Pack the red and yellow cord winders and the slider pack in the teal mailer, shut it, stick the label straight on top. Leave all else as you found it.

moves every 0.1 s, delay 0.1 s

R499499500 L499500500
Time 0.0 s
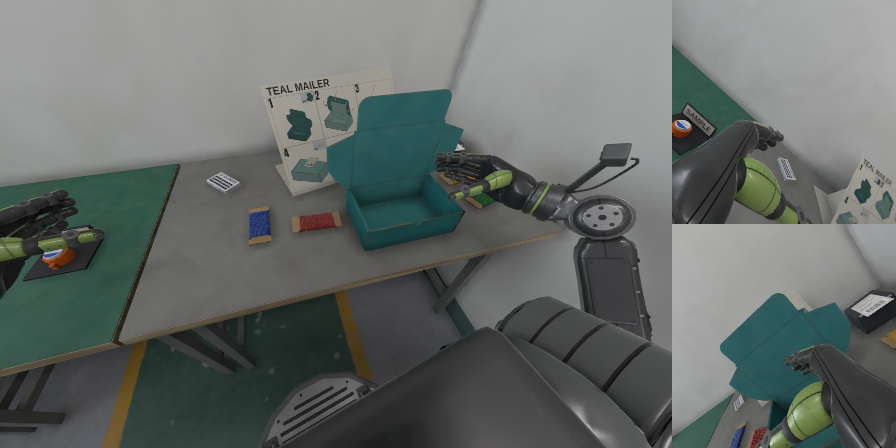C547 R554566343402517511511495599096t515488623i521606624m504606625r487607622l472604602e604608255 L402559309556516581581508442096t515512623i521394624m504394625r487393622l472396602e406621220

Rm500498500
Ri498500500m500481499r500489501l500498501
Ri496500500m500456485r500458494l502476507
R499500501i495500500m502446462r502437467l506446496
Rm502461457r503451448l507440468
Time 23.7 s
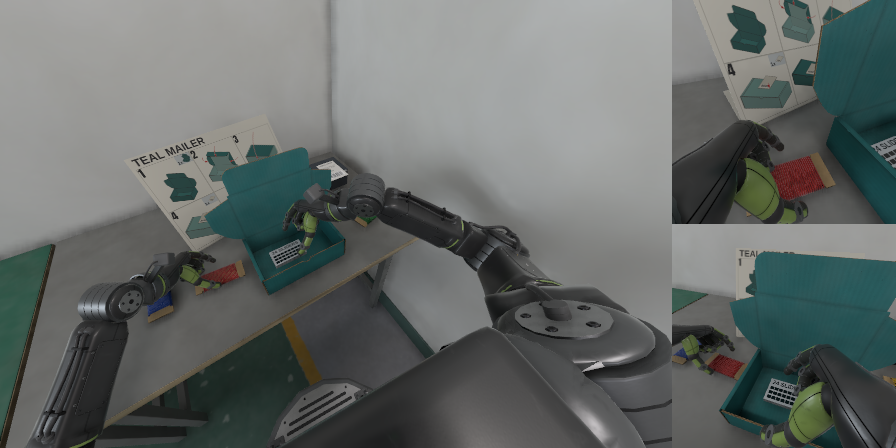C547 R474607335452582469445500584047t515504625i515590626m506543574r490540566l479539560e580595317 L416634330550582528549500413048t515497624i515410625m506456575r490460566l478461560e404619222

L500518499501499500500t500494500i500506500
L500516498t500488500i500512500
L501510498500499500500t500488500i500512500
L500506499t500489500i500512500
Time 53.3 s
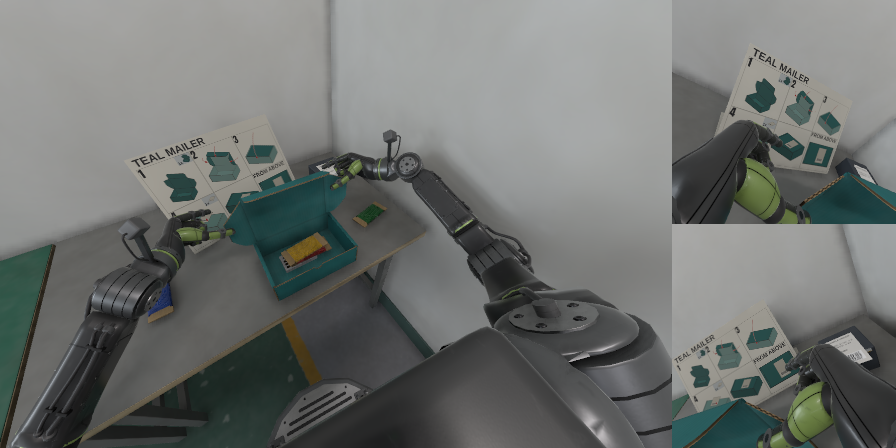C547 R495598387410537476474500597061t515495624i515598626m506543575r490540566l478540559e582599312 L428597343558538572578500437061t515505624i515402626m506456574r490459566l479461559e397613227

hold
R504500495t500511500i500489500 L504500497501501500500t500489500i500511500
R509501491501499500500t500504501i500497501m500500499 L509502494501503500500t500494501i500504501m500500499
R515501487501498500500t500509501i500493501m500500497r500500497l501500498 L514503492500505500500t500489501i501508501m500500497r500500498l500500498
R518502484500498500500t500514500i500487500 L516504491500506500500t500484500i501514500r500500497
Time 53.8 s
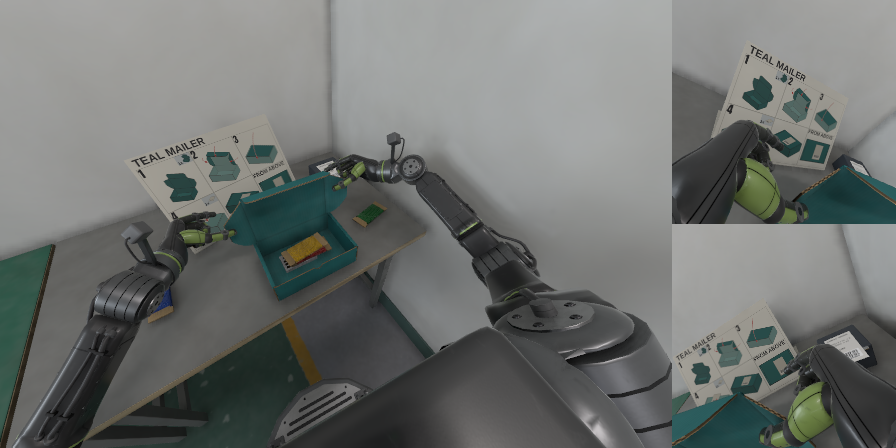C547 R498599384411538475473500596052t515501625i515593627m506544574r490540566l478540559e584599311 L431598341560537571576501435051t515498625i515408626m506456574r490459566l479461559e398613226

R516502486500498500500t500499499i500502499m500500501r500500501l500499501 L514503492500506500500t500484500i501515500m500500497r500500497l501500497
R511501490t500497499i500505498r500500502 L511502494500504500500t500502499i500497498m500500502r500500502l500500502
R505500494t500497499i500504498 L505501497500502499500i499492499m500500503r500500502l500500502
Ri500499499 Lr500500502
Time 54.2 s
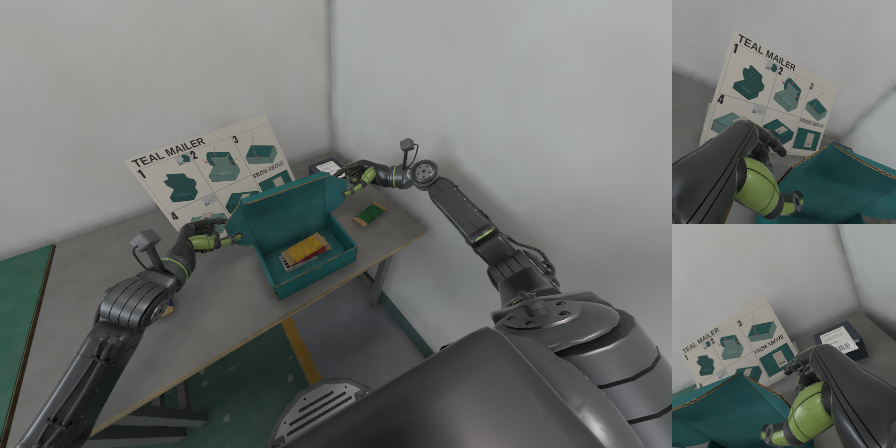C547 R504600379411538473471500596047t515504625i515591626m506543574r490540566l478539559e590599306 L436600339565537566571500430036t515488625i516417626m506456572r490460565l479461558e397614224

Rt500501500i500498500 L499499499r500500501l500500501
Rt500508500i500491501m500500499r500500499l501501499
Rt499500500i500498500m500500501r500501500l501500500 Lt500501500
Rt500499500m500500501r500500501
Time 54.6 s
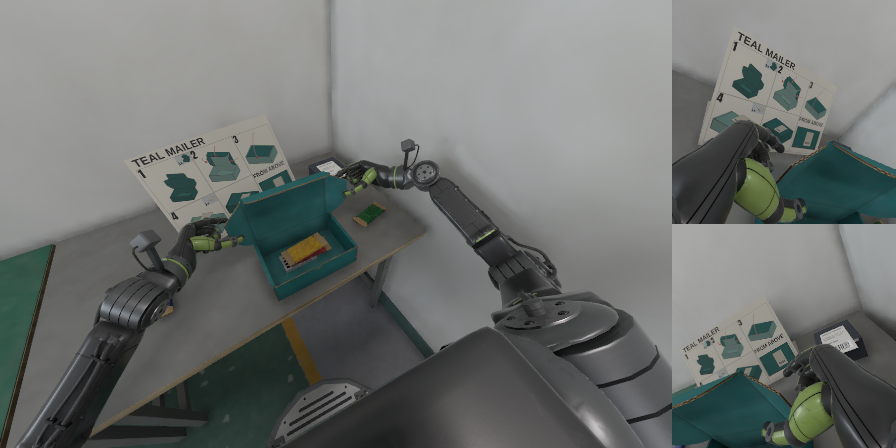C547 R504600379411538473471500596039t515510625i515584626m506544574r490540566l479539559e591600305 L436600339566537566571500430043t515493624i515413626m506456574r490460566l478461560e397614224

Rr500500501
L500499498
Rt500499500m500500499
hold
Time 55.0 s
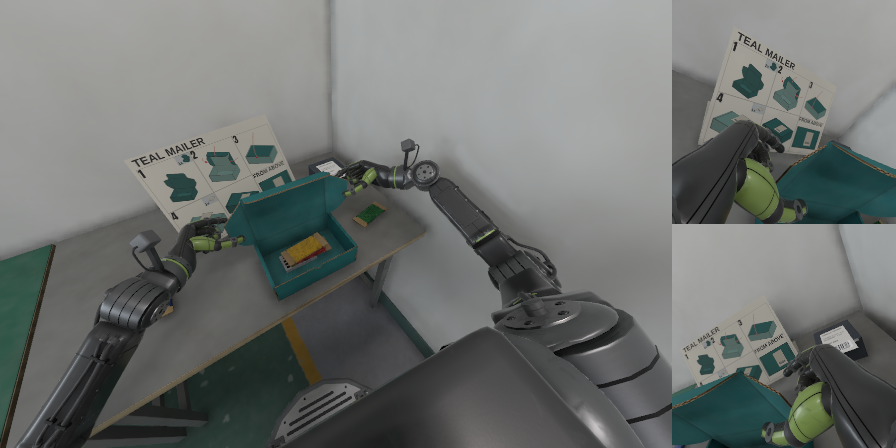C547 R504600379411538473471500596043t515507625i515587625m506544575r490540566l479539560e591600305 L437600338566537566571500429044t515494624i515413626m506456574r490460566l478461560e397614224

hold
R499499496 L503498498
R499499493 L507498497
R499499489 L511498496
R499500486 L513498495
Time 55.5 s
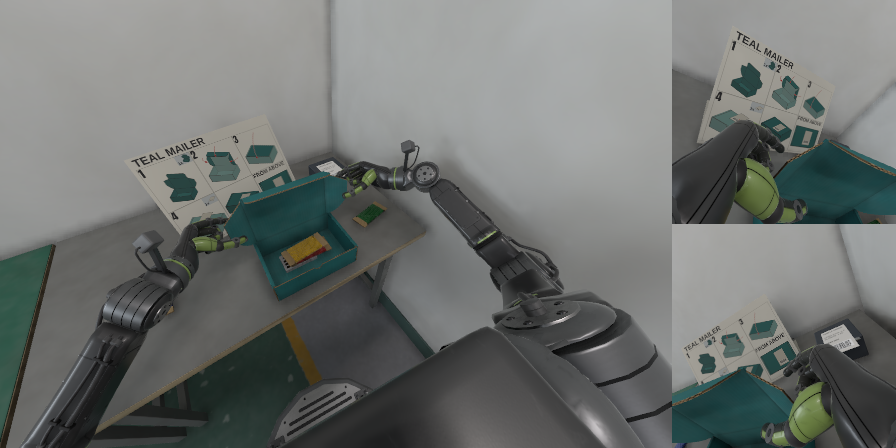C547 R504600377411538473471500596044t515506625i515587625m506544574r490540566l479539560e591600305 L439599338566537566571500430044t515494624i515413626m506456574r490460566l478461560e398614224

R498500485 L514498494
R498499485500501500500 L513499494500499501500
R497499485500504500500 L514499495500496501500
R496501485500507500500e515493489 L515500496500494500500e521513504
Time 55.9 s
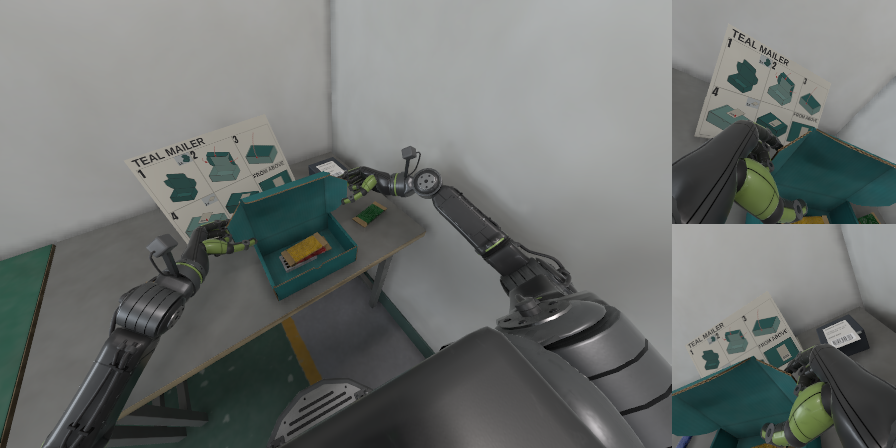C547 R503600371411538475472500596044t515506625i515587625m506544574r490540566l479539560e595600301 L444599336564538567572500431044t515494624i515413626m506456574r490460566l478461560e402617225

R493502484500507500500m500500501 L517502497500494499500e522513505
R490503484500505500500 L517503500500495500500
R488502487 L516502503
R487500490 L515500505
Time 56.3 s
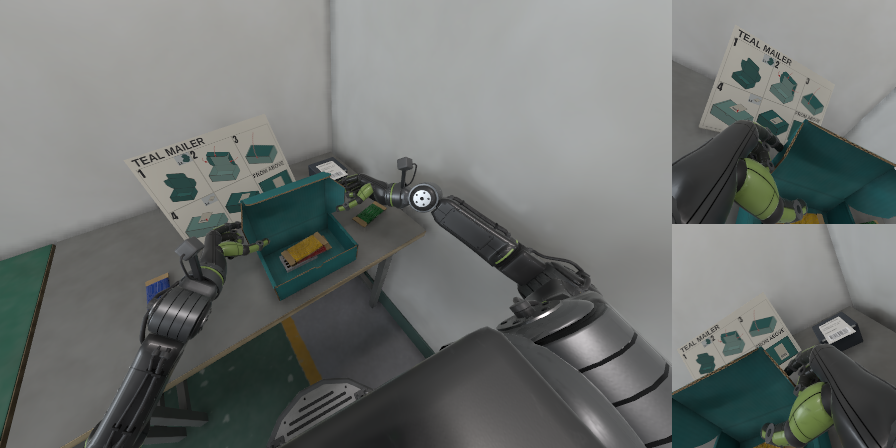C547 R500601366409538483481500598045t515506625i515589625m506543574r490540566l479539560e600597297 L451600336558538572578500437045t515494624i514411625m506456574r490460566l478461560e411622227

R489500492 L511500504i502504500
Rt500493500i501502501 L507501503500501499500t500507500i502500501
R499500499t500489500i502505501 L500501500500502499500t500511500i503497501
R505499504500497500500i502504501 L493500496500503499500i503498502
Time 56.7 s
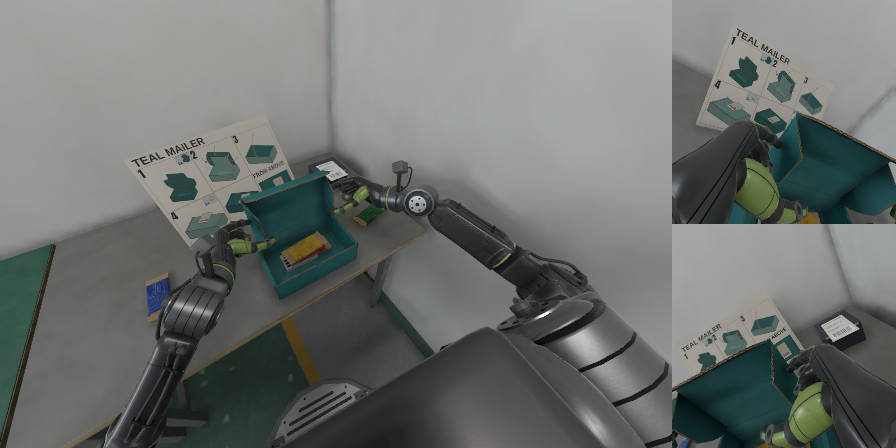C547 R498601364409537483482500598056t515500625i515598625m506543575r490540566l479539560e600598297 L453600337557537573578500438056t515500624i514402624m506456574r490460566l478461560e415624229

R513498511500496500500i501502501 L482498493500504500500
R518497517500496500500i501500501 L474498490500504500500e470486484
R520496520i500499500 L470497490i500501500e469485482
R518495521i500498500 L470496493i499500499
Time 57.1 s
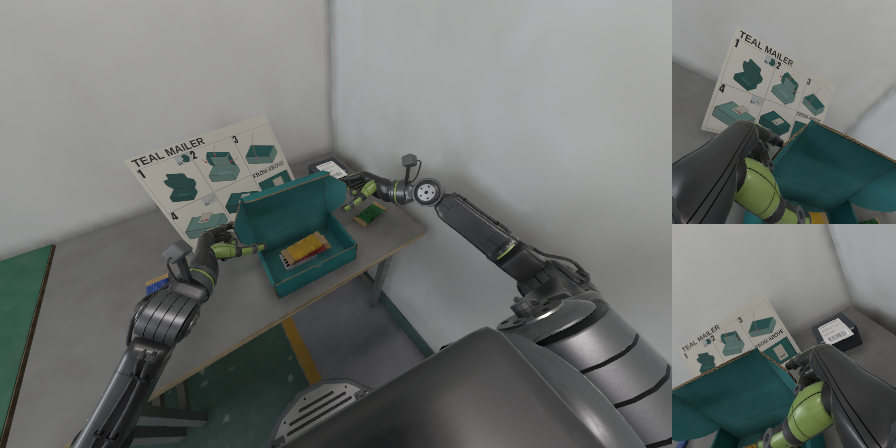C547 R504601370409537480478500598061t515495625i516600626m506543575r490540566l479539560e600597298 L445600334560538570576500435061t515505624i517402626m506456574r490460566l478461560e408621224

R507496522i499499500 L475496504
R495496521 L482497514
R488497515 L492498517i499499500
R487498507 L499498514
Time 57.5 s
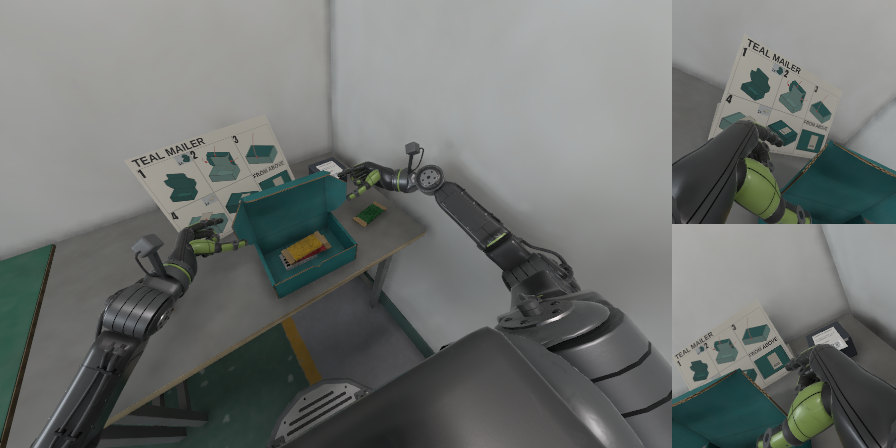C547 R506600379410537479478500597061t515495625i515599626m506543575r490540566l479539560e595598303 L436599337561537570576500435061t515505624i516402625m506456574r490460566l478461560e400616223

R491498500 L502498507
R497498498500500500500
L500499498
hold
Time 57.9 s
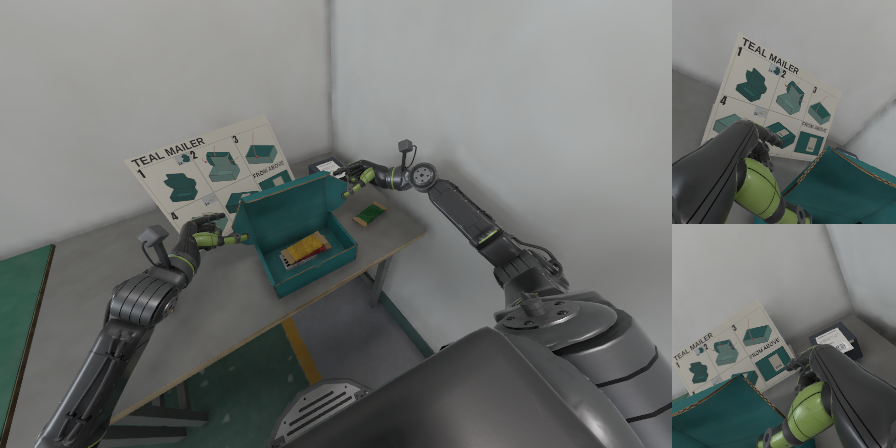C547 R503599380410537479477500597061t515495625i515598626m506543575r490540566l479539560e592598305 L437598340561537570576500435061t515505624i515401625m506456574r490460566l478461560e401616227

hold
hold
R496498496 L505499501
R492497492 L510498503
R489496488 L515496505
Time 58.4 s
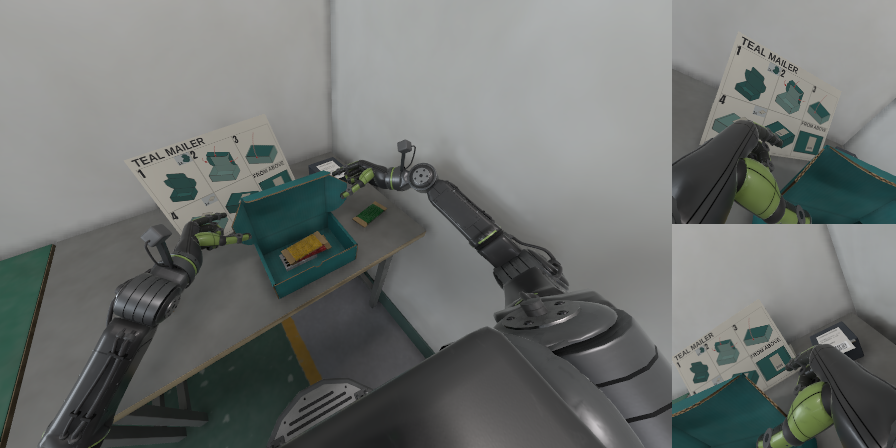C547 R502599379410537479477500597061t515495625i515598626m506543575r490540566l479539560e592598305 L438598341561537570576500435061t515505624i515401625m506456574r490460566l478461560e402616227

R486496486500501500500 L518496507500501500500
R484496485 L519496508e511502516
R484496485 L520497506e512503515
R486497483 L521497503e515505512
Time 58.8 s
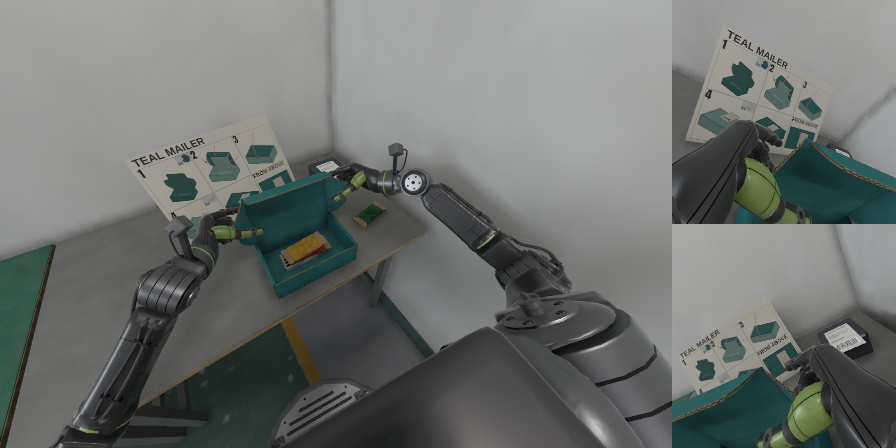C547 R496598374409537480478500598061t515495625i515598626m506543575r490540566l479539560e593598304 L446597344561538570575500434061t515505624i515401625m506456574r490460566l478461560e407618233

R489498482 L521497501e515505510
R492498484 L518497499e513504507
R493498487 L514498498e510503504
R495499491 L508498498e506502502
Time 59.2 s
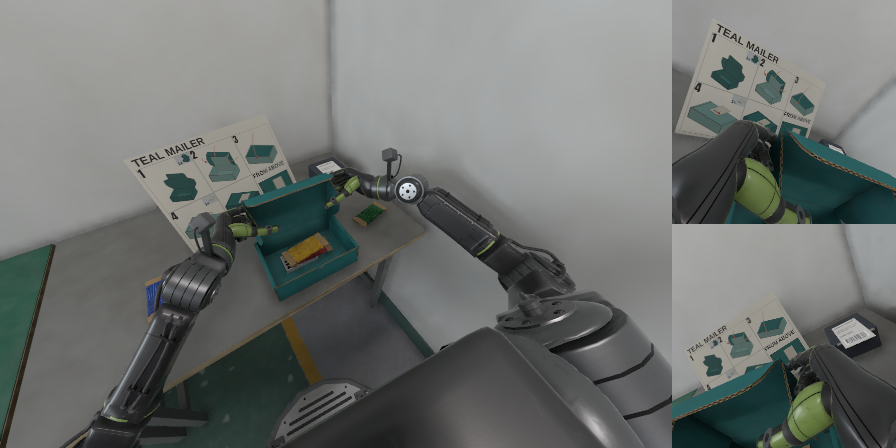C547 R492598367409537480478500598061t515495625i515598626m506544574r490540566l479539560e594598303 L454597345561538570575500434061t515505624i515401625m506456574r490460566l478461560e412620237

Le502501501
hold
L500499499501500500500
Lm500501501
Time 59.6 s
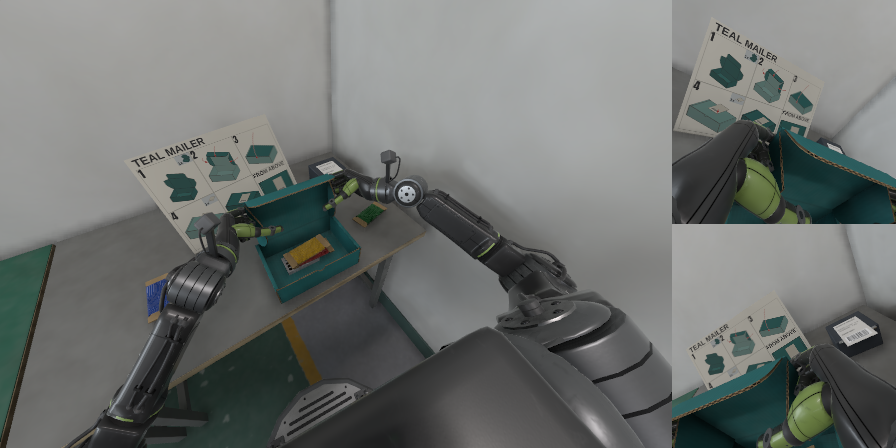C547 R491598366409537479478500598061t515495625i515598626m506544574r490540566l479539560e594598303 L456597345561538570575500434061t515505624i515401625m506456574r490460566l478461560e414621238

hold
R500499498501500500500 L501499499
R502501494503500501500 L503501494502500501500
R505504489505500503500 L506504489505500503500
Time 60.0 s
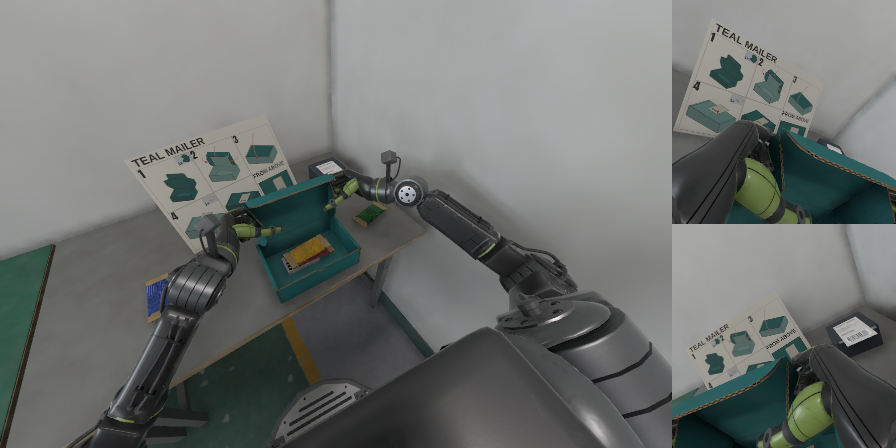C547 R491598366409537480478499598061t515495625i515598626m506544574r490540566l479539560e595598303 L456597345561537570575501434061t515505624i515401625m506457574r490460566l478461560e414621237

R508508483507500504500 L509508484507500505500
R509511481509499505500 L510510481509500505500
R509513481511499506500 L510513481510500506500i500501500m500500501
R508515482511500507500 L510516483511500506500
